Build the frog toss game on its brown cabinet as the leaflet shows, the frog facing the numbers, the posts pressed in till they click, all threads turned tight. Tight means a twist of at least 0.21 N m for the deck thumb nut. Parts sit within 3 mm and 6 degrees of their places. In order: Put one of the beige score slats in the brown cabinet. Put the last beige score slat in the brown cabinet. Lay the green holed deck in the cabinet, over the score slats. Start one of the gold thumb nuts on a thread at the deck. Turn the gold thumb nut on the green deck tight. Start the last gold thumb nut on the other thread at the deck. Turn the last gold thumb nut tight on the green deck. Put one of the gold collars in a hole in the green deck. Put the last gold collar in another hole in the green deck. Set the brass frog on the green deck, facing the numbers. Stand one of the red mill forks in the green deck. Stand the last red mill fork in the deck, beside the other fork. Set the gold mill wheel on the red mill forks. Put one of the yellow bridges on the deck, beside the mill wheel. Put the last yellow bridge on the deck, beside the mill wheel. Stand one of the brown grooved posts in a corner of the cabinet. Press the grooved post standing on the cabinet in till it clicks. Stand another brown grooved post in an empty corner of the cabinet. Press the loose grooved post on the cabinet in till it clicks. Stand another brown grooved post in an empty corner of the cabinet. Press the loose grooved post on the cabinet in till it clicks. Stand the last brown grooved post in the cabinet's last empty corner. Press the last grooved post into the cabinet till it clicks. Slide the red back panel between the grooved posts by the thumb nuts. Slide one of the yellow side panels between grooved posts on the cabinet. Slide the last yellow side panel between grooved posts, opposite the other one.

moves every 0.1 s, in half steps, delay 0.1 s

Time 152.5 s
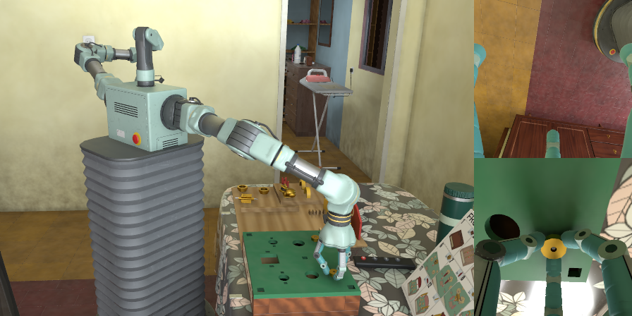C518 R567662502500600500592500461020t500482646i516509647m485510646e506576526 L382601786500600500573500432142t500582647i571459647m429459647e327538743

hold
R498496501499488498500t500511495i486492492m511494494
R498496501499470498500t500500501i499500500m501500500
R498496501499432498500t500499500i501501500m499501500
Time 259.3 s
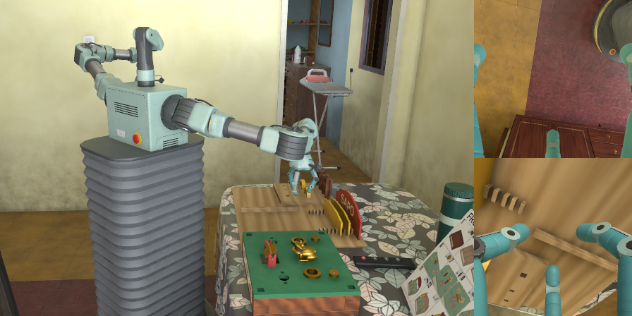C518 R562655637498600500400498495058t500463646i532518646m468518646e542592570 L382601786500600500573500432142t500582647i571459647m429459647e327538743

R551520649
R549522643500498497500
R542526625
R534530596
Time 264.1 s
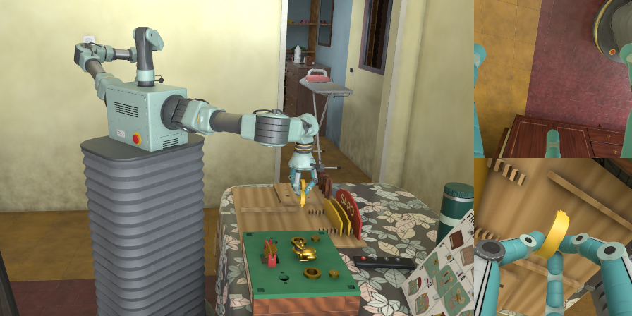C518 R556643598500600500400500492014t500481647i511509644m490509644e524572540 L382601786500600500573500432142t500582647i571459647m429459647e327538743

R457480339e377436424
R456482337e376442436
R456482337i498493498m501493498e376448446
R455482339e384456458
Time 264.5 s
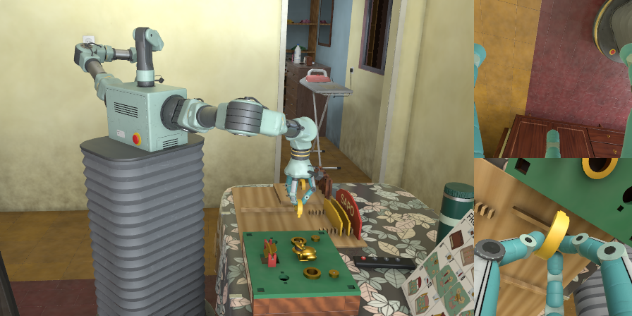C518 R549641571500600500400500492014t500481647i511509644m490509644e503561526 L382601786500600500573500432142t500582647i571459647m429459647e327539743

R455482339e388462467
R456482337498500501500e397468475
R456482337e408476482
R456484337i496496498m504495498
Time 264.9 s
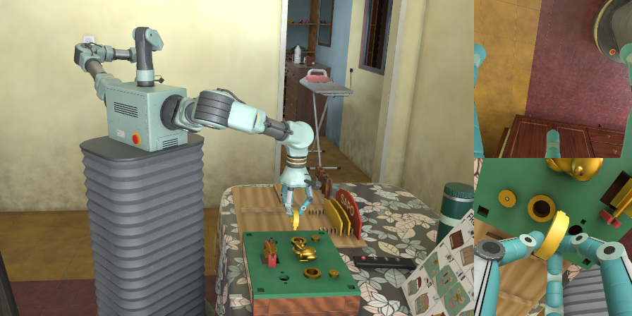C518 R542638541500600500400500492014t500481647i510508644m490508644e480554519 L382601786500600500573500432142t500582647i571459647m429459647e327538743

R455494339
R455504339
R458524346e460522489
R462546361
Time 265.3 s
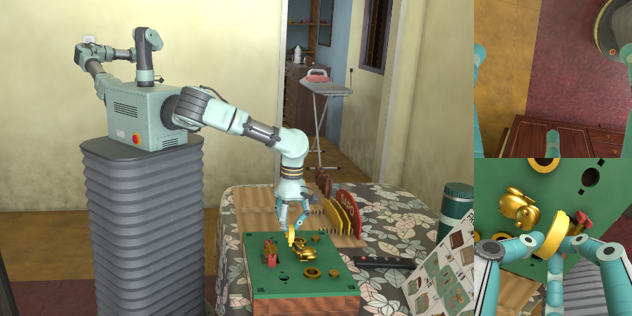C518 R536638518499600500400499492014t500481647i510509644m490509644e472552518 L382601786500600500573500432142t500582647i571459647m429459647e327538743

R470564393
R480570431
R490558465
hold
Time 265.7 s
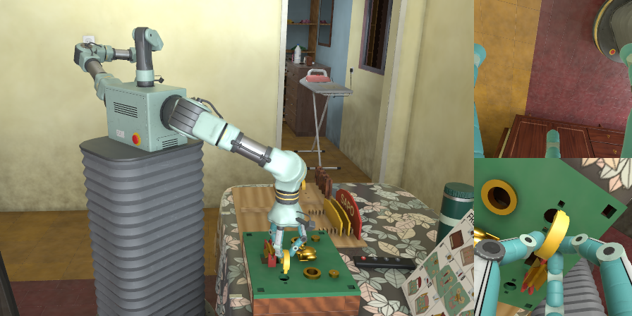C518 R531648501499600500400499492014t500481647i510509644m491509644e469559516 L382601786500600500573500432142t500582647i571459647m429459647e327538743

R497512497
hold
hold
Rt500509496i497494498m504494497
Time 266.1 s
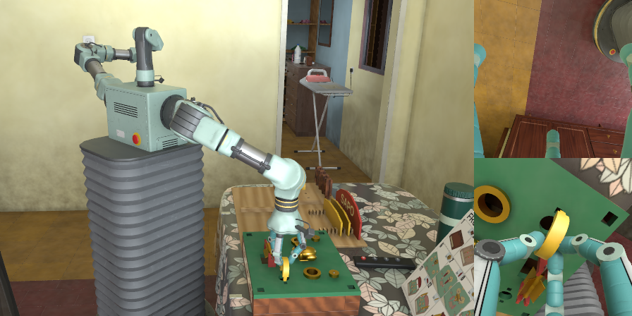C518 R531651500499600500400499492014t500481647i510509644m491509644e470562515 L382601786500600500573500432142t500582647i571459647m429459647e327538743

R499498498
hold
R499500498501500494500
R497504500501502489500
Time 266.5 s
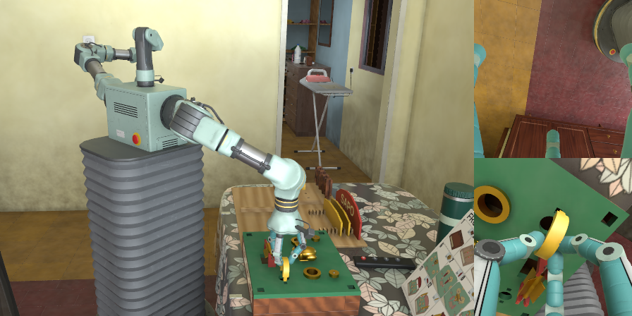C518 R531651500499600499400499492014t500481647i510509644m491509644e470562515 L382601786500600500573500432142t500582647i571459647m429459647e327538743

R496508501503502485500
R494510499
R497510500502500493500
R499510498
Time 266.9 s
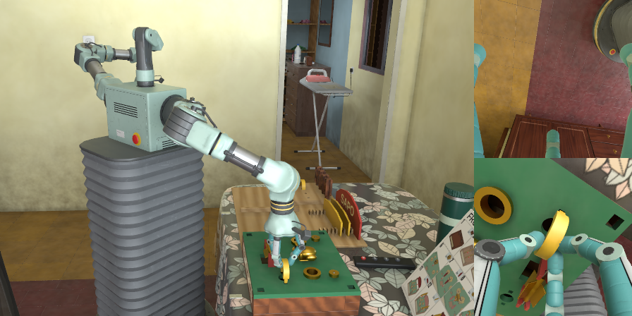C518 R531653500506600501400506493014t500481647i510509644m491509644e466564514 L382601786500600500573500432142t500582647i571459647m429459647e327538743

R500510500
R500512500
R498512501
R497512500
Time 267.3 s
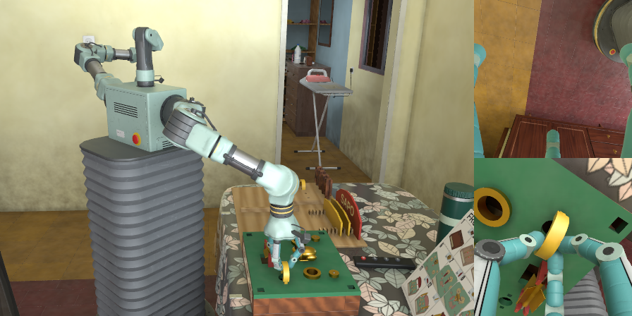C518 R531655500507600501400507493014t500481647i510509644m491509644e466566514 L382601786500600500573500432142t500582647i571459647m429459647e327538743

R497508500
R499504498
hold
hold
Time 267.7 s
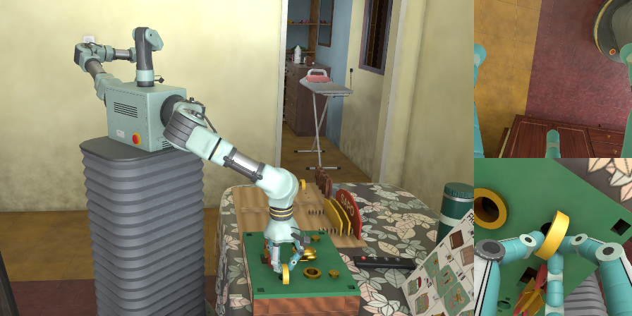C518 R531657500507600501400507493013t500481647i509508644m491509644e466567514 L382601786500600500573500432142t500582647i571459647m429459647e327538743

hold
hold
R498500501
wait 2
Ri497496497m503495497
R499498498t500504499i499498499m501498499
Rt500499500i501500500m499500500
R499496498t500498500i502501500m498501500
R499494498t500497499i503501500m497501500
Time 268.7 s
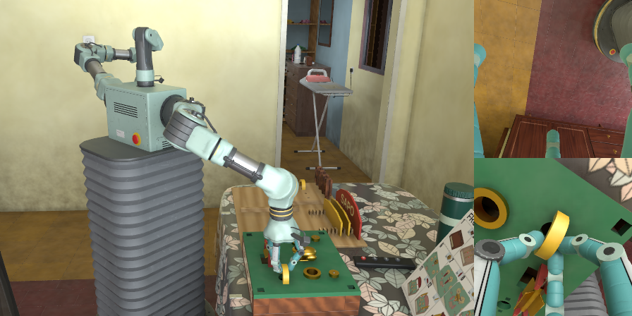C518 R531657500507600501400507493015t500480647i510509644m490509644e466567514 L382601786500600500573500432142t500582647i571459647m429459647e327538743

R499490498t500497499i504502500m496502500
R499472498t500495500i507503502m493503502e493490501
R499454506t500497500i508502502m492502502
R507446538i507501502m493502502
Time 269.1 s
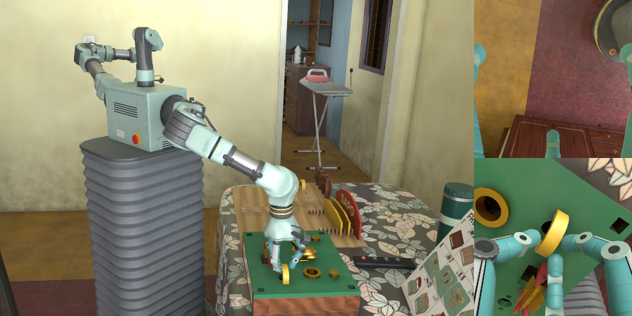C518 R531654500507600501400507493027t500475647i516512645m484512645e465566514 L382601786500600500573500432142t500582647i571459647m429459647e327538743

R516450577i505501501m495501501
R526466618501500502500
R532482644e533480506
R534496657e549492507
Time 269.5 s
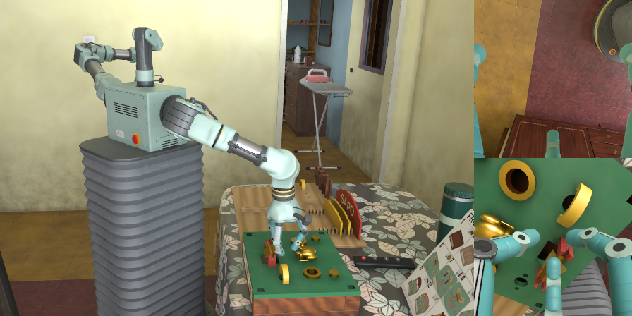C518 R534647513507600501400507493033t500475646i521513646m479513646e465560515 L382601786500600500573500432142t500582647i571459647m429459647e327538743

R534502660500500503500e562504507
R534506660e577512510
R534508660
R536510659
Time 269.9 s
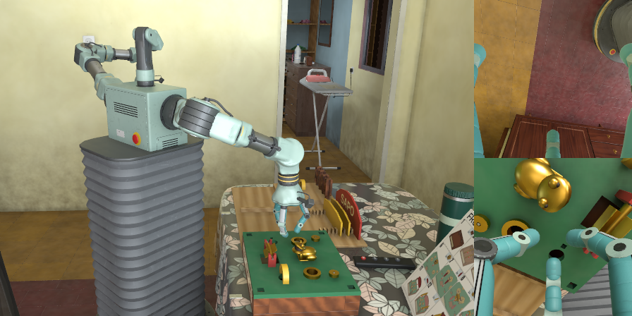C518 R539648540505600500400505493033t500475646i521513646m479513646e475560516 L382601786500600500573500432142t500582647i571459647m429459647e327538743

R536510659
R534510660501500502500e617534537
R534508660e623542547
R534508660
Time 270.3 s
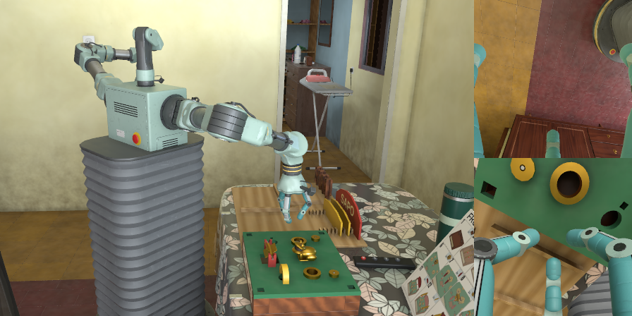C518 R545650566504600500400504493033t500475646i521513646m479513646e493563521 L382601786500600500573500432142t500582647i571459647m429459647e327538743

R534508660501500502500
R534510660
R534510660
R534510660
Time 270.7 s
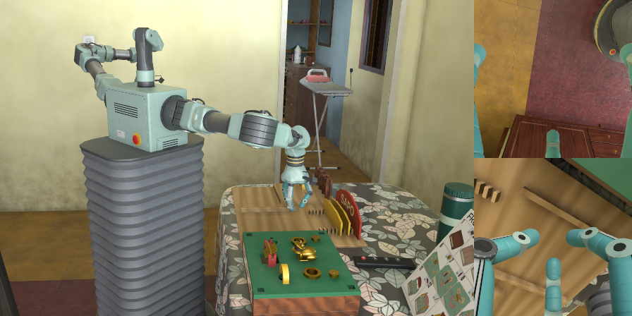C518 R551652593504600501400504493033t500475646i521513646m479513646e514571532 L382601786500600500573500432142t500582647i571459647m429459647e327539743

R534508660500500503500
R534508660e604552629
R534508660e593544638
R534508660
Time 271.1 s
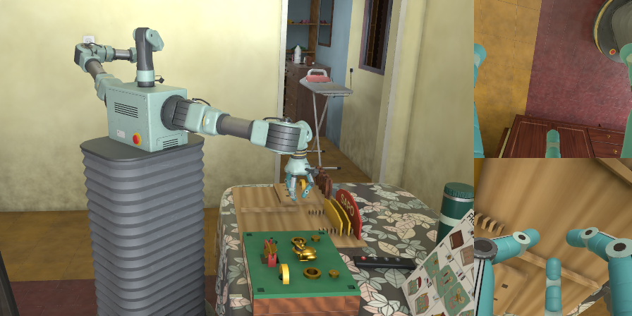C518 R557654620502600500400502493033t500475646i521513646m479513646e533581551 L382601786500600500573500432142t500582647i571459647m429459647e327539743

R534508660500500500500
R534508660
R534508660
R534508660
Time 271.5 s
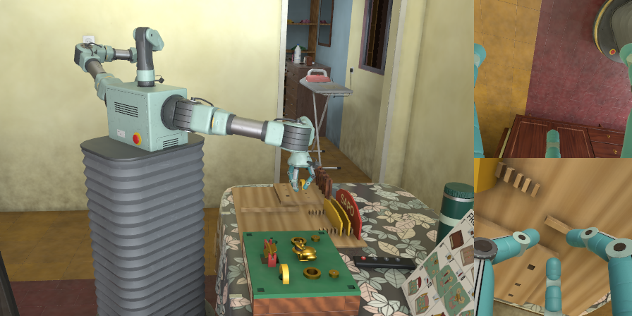C518 R563656647501600500400501493033t500475646i521513646m479513646e545587575 L382601786500600500573500432142t500582647i571459647m429459647e327539743

R533510659501500502500
R533512659
R534514657
R532516651
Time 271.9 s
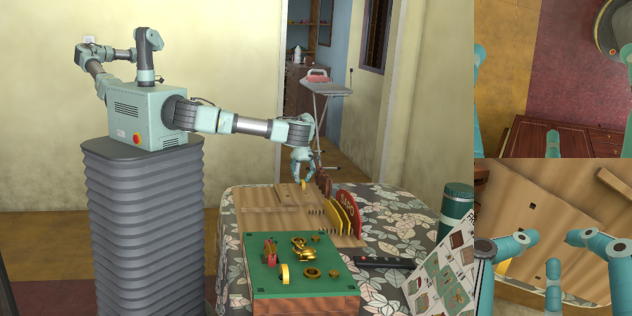C518 R568658673500600500400500493033t500475646i521513646m479513646e549590602 L382601786500600500573500432142t500582647i571459647m429459647e326539743

R529522638500500500500
R522528610
R518530580
R511522542
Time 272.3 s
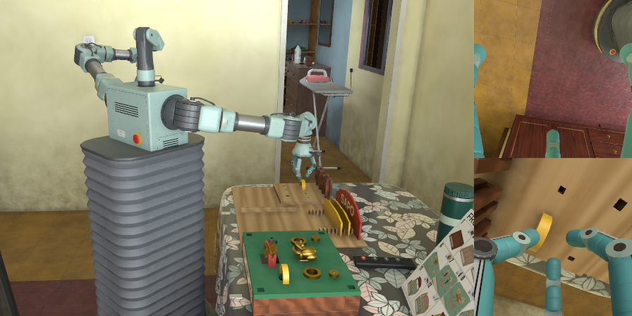C518 R573662696499600499400499493033t500475646i521513646m479513646e546593630 L382601787500600500573500432142t500582647i571459647m429459647e326539742

hold
R501502502
R500498497
hold
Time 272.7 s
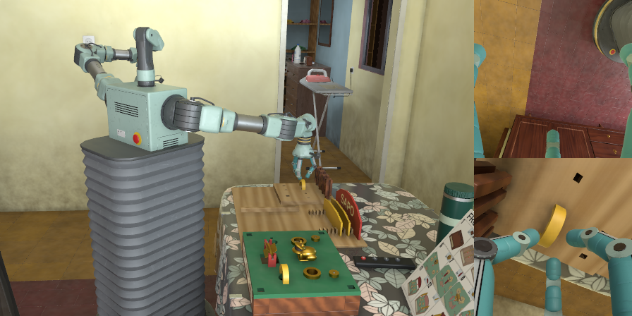C518 R574664700500600500400500493033t500475646i521513646m479513646e543594637 L382601786500600500573500432142t500582647i571459647m429459647e326539742

hold
R500510497
R500522497
R499530496
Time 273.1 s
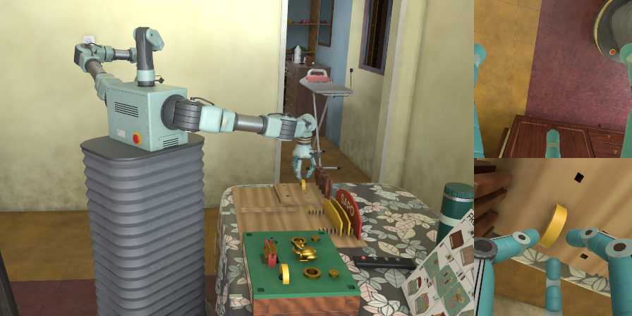C518 R574665700500600500400500493033t500475646i521513646m479513646e543594638 L382601786500600500573500432142t500582647i571459647m429459647e326539742

R499528496
R499518496
hold
hold
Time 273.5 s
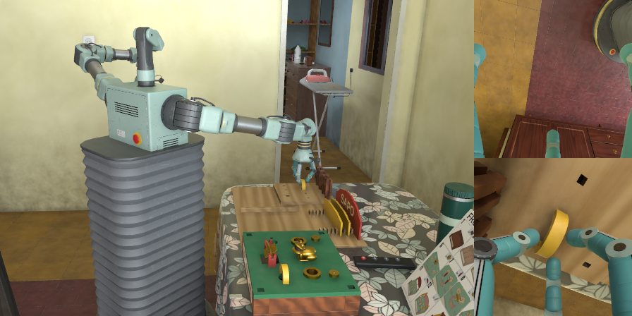C518 R574670700500600500400500493033t500475646i521513646m479513646e542597638 L382601786500600500573500432142t500582647i571459647m429459647e326539742

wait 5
R499496496
hold
hold
hold
Rt500504500i498498500m503498500
Ri497498500
Rt500504500m503497500
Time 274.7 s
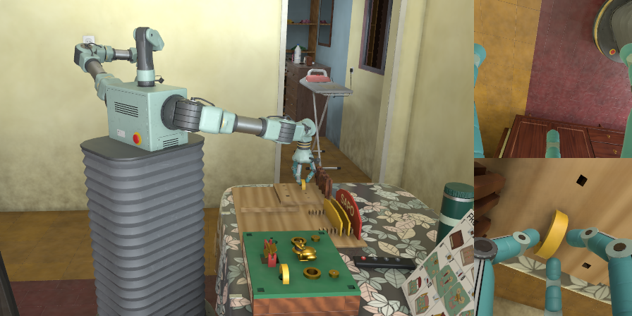C518 R574670700500600500400500493033t500475646i521513646m479513646e542597638 L382601786500600500573500432142t500582647i571459647m429459647e326539742

Rt500504500i497498500m503497500
Rt500504500i497498500m503498500
Rt500504500m504498500
Rt500499500i497498500m499500500
Rt500503499i498498499m503498499
Rt500506497i494496497m506495496
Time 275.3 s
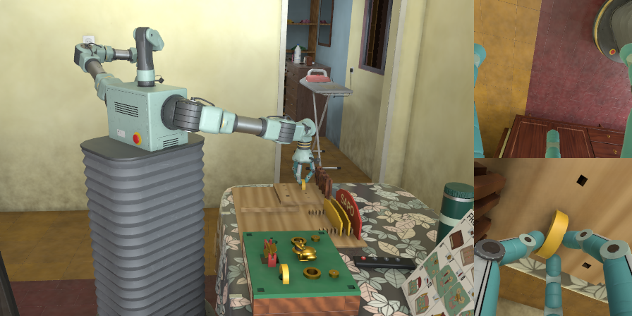C518 R574670700500600500400500493023t500480647i516510647m483510647e542597638 L382601786500600500573500432142t500582647i571459647m429459647e326539742

Rt500510496i491494495m511493495
R500494497m509493495
R499474496t500510496i494494497m506494497
R497452490i497495498m503494498
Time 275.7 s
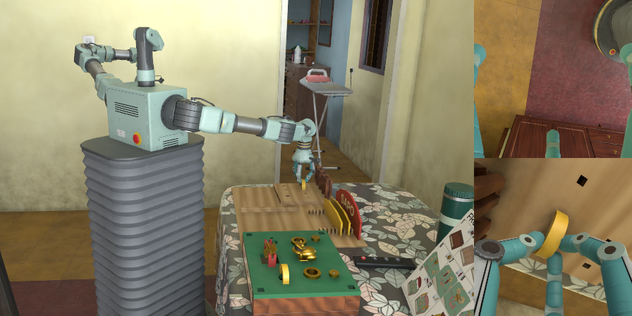C518 R574670700500600500400500493015t500481646i511509644m489509644e542597638 L382601786500600500573500432142t500582647i571459647m429459647e326539742

R487436459i498494498m502494498
R475432418
R461444375i499494498m502493498
R453458350
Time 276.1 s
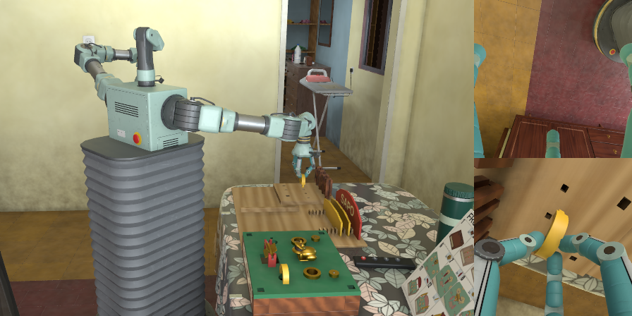C518 R572660693500600500400500493015t500481647i511508644m489509645e545593630 L382601787500600500573500432142t500582647i571459647m429459647e326539742

R448470337i499493498m501492498
R447478332
R447482332i495496497m506495496
R447484332
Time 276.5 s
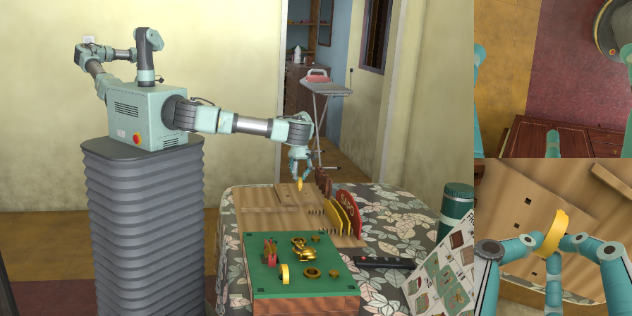C518 R564656666501600500400501493015t500481647i511508644m489508645e549589601 L382601786500600500573500432142t500582647i571459647m429459647e326539742

R444484332
R444484332
R444484332
R447484332
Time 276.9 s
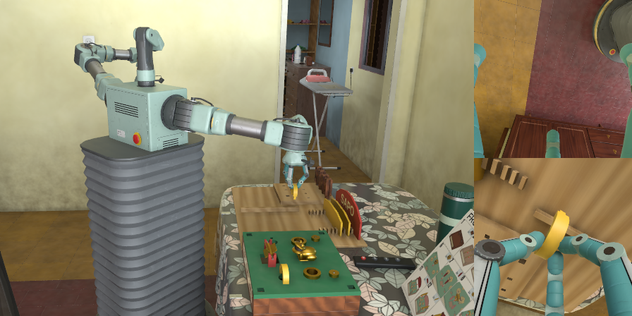C518 R555653639500600500400500493014t500481647i510509644m491509644e544586573 L382601786500600500573500432142t500582647i571459647m429459647e326539743

R448484334
R447484335
R447484335
R444484335e372442377
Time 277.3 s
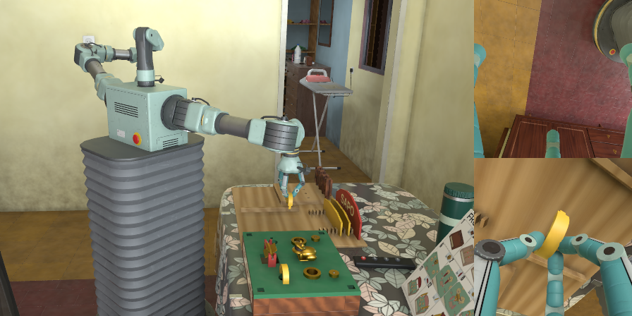C518 R546651608500600500400500493014t500481647i510509644m491509644e526576542 L382601786500600500573500432142t500582647i571459647m429459647e327539743

R445484333e361444388
R445484336
R447488335
R445490336
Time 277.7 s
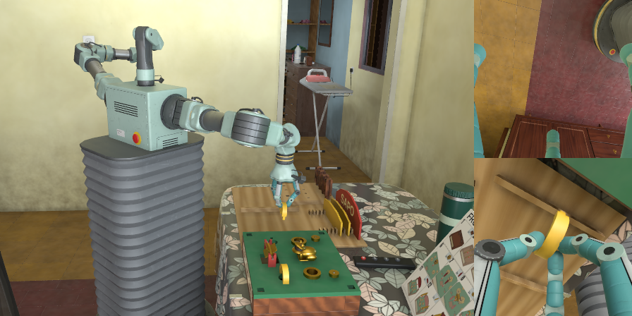C518 R537649581500600500400500493013t500481647i510509644m491509644e502567525 L382601786500600500573500432142t500582647i571459647m429459647e327538743

R447494339e355454450
R451498350e365464463
R459508376
R469516407
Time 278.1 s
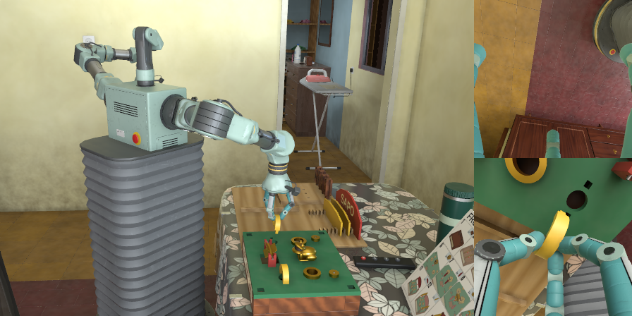C518 R530649558500600500400500493013t500481647i510509644m491509644e483561518 L382601786500600500573500432142t500582647i571459647m429459647e327538743

R482516445
hold
hold
hold
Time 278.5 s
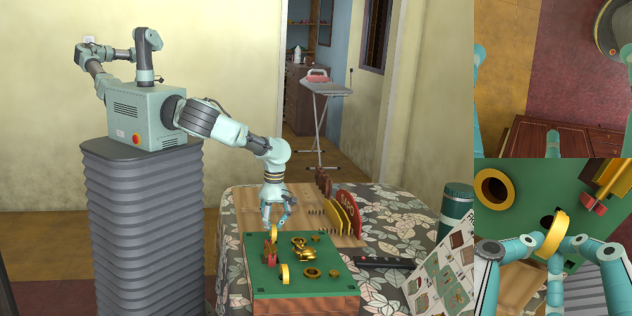C518 R527651549500600500400500493013t500481647i510509644m491509644e475560516 L382601786500600500573500432142t500582647i571459647m429459647e327538743

hold
hold
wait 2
R498498501
hold
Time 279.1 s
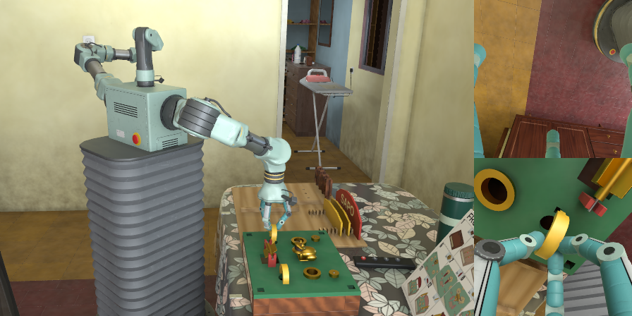C518 R527651549500600500400500493013t500481647i510509644m491509644e475560516 L382601786500600500573500432142t500582647i571459647m429459647e327538743

hold
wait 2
R499500498501500494500
R497504500500500487500
R496508498501502482500
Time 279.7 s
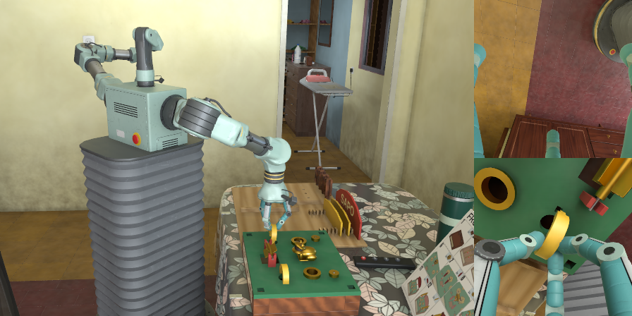C518 R528651549500600500400500493013t500481647i510509644m491509644e475560516 L382601786500600500573500432142t500582647i571459647m429459647e327538743

R497510500
R497512500
R499512498
R500512500
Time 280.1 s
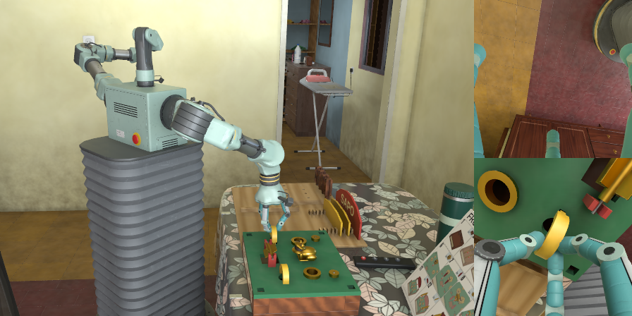C518 R527653549508600500401508494013t500481647i510509644m491509644e471562515 L382601786500600500573500432142t500582647i571459647m429459647e327538743

R499510498
R499510498
R497510497
R499510498
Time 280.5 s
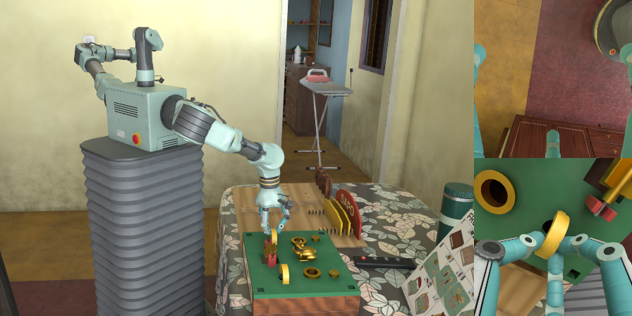C518 R527656549508600500401508494013t500481647i510509644m491509644e471563515 L382601786500600500573500432142t500582647i571459647m429459647e327538743

hold
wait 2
R499498498t500507497i498496498m503496498
Rt500503499i499498499m501498499
R499496498t500499500i501500500m499500500
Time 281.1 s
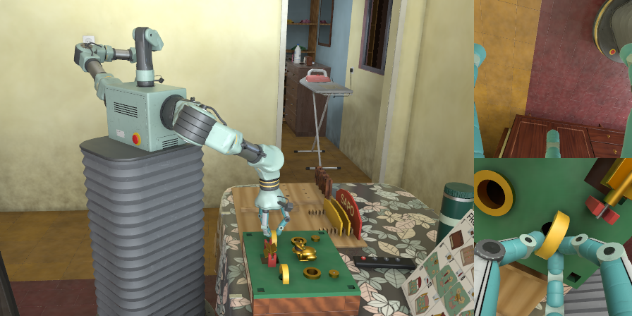C518 R527657549508600500401508494013t500481647i509509643m491509644e472564515 L382601786500600500573500432142t500582647i571459647m429459647e327538743

Rt500498500i502501500m498501500
R499494498t500497499i503502500m497501500
R499490498t500496499i504502500m496502500
R499470498t500492500i510504502m489505502
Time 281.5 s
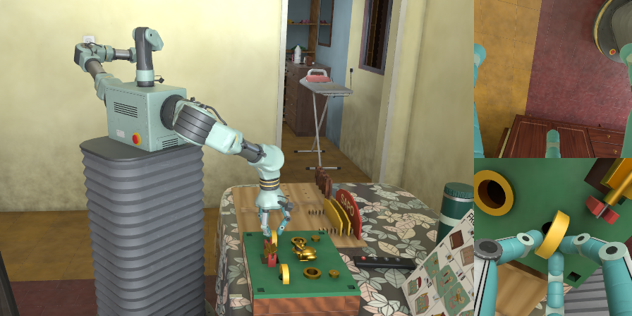C518 R528657549508600500401508494019t500478646i511510643m489510644e472564515 L382601786500600500573500432142t500582647i571459647m429459647e327538743

R501452504i511504502m488504502e488480502
R515442537503504500500i510503502m490503502e515486506
R533446579506510501500i506502502m494501502e549500507
R551460621507516499500m496501501e599520518
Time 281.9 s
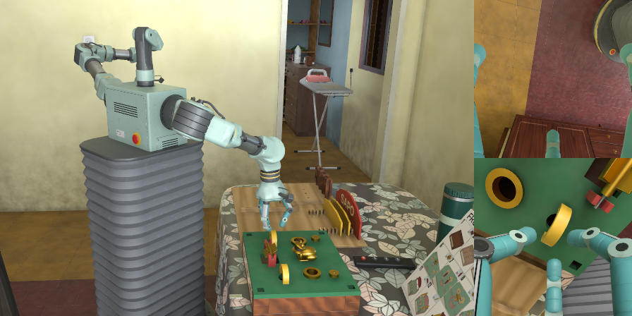C518 R529649552508600501400508495038t500471647i522514645m478514646e471561516 L382601786500600500573500432142t500582647i571459647m429459647e327538743

R563474642508520501500i502500501e625534525
R567488654510522500500e644544538
R567494657510522500500i501500500e651550553
R567496657510522500500
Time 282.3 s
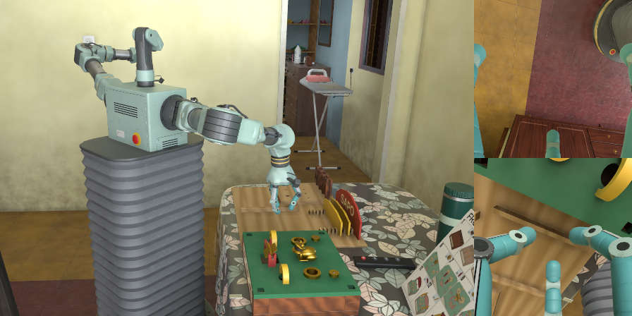C518 R539646575508600504401508507042t500471647i525514647m475515647e489565519 L382601786500600500573500432142t500582647i571459647m429459647e327539743

R566496655510522500500
R567496657510522497500
R566498658510522497500
R566498658510522497500
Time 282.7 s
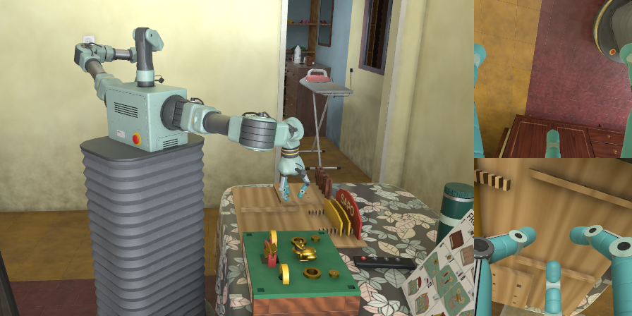C518 R550645602509599508402507519042t500471647i525515647m475515647e513573532 L382601786500600500573500432142t500582647i571459647m429459647e327539743

R566498658510522497500
R566498658510522497500
R566498658510522497500e592526634
R566498658509522495500
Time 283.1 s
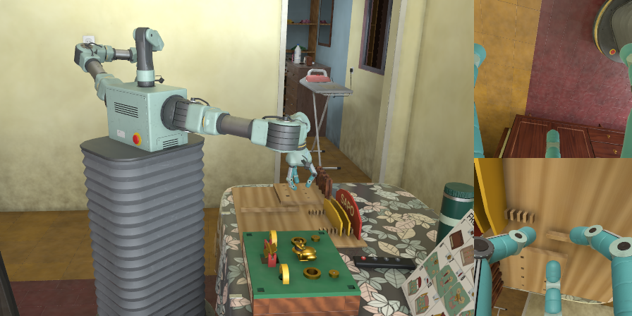C518 R562646632512598513406507534042t500471647i525515647m475515647e536581556 L382601786500600500573500432142t500582647i571459647m429459647e327539743

R566496655509522495500
R566498655509522495500
R566498655511522494500
R567498657511522494500
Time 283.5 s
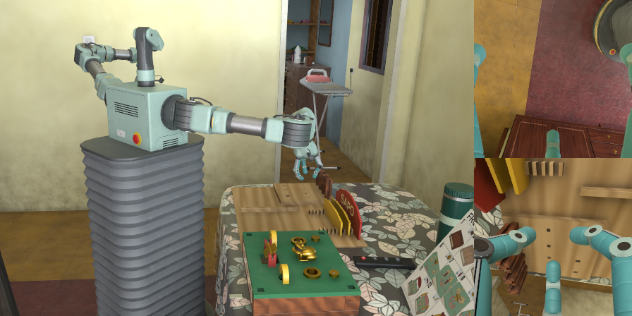C518 R574646658516598516411507546042t500471647i525515647m475515647e547584580 L382601786500600500573500432142t500582647i571459647m429459647e326539743

R564498656511522494500
R566500658509524492500
R566502655508522494500
R564506649508522494500
